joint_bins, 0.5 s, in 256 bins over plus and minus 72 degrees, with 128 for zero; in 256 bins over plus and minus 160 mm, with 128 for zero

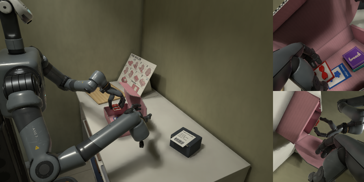R joints 3 40 4 109 111 -60 -148, 580 -207 165, 87 47 -15, -48 88 -2, 50, tips 17 13 124, 27 80 125, 6 80 124, -16 80 121. L joints 30 28 -53 119 9 -93 64, 507 18 102, 0 0 -100, -100 4 0, 46, tips 16 -14 123, 26 -77 124, 6 -76 124, -15 -74 120. Torso joints 632. Base. Camera 180 -947 681, 39 82 -42, 91 -42 3

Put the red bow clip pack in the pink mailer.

128 128 128 128 128 128 128 133 128 128 128 128 128 128 128 128 128 128 128 128 124 126 119 110 119 146 134 83 128 128 128 128 128 128 128 128 128 128 128 128 128 128 128 128
